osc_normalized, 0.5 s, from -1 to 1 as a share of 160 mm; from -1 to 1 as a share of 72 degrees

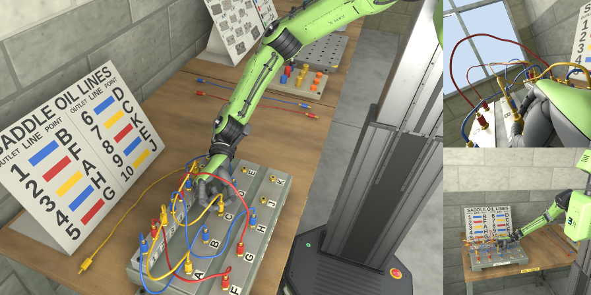R 412 -428 83, 59 61 -52, 77 -62 15, 2, tips 18 35 106, 18 58 108, 7 45 63, -10 43 55. Base. Camera 882 -265 706, -71 -26 -65, -36 93 3

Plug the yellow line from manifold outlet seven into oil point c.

[-0.008, -0.011, -0.013, -0.134, 0.108, -0.006, 1.00, 0.003, 0.046, -0.037, 0.007, -0.037, -0.037, 0.000, 0.000, 0.000, 0.000, 0.000, 0.000, 0.000, 0.000, 0.000]
